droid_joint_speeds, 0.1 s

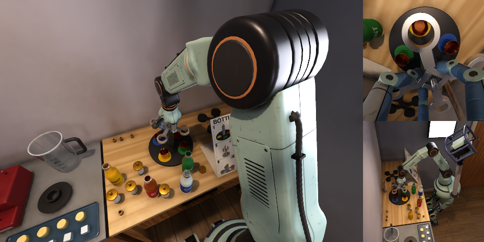R joints -7 19 105 -2 45 6, 478 53 178, 8 0 -100, 100 3 8, 32, tips 0 -8 145, 28 16 146, -28 16 146. Torso joints 282. Base. Camera 46 179 712, 63 -26 -73, -39 -92 0

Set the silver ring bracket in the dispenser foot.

[0.00, -0.01, -0.01, 0.00, 0.03, 0.00, 0.74, 0.000, -0.027, 0.003, 0.016, 0.013, 0.002, -0.017, 0.014, 0.002, 0.000, 0.000, 0.000, 0.00]
